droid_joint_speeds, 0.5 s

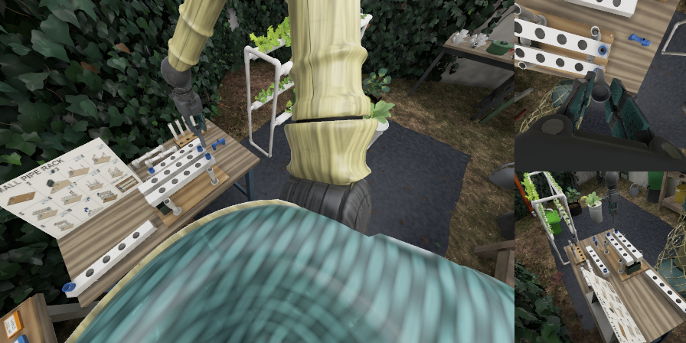R joints 149 30 5 118 -49 -39 39, 636 -350 347, 1 0 -100, -17 -98 0, 28. Torso joints 797. Base. Camera 92 -56 853, 34 -44 -83, -80 -60 0

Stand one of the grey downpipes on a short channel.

[-0.03, -0.04, -0.02, 0.07, -0.06, 0.12, 0.01, 1.00, 0.000, 0.000, 0.000, 0.000]
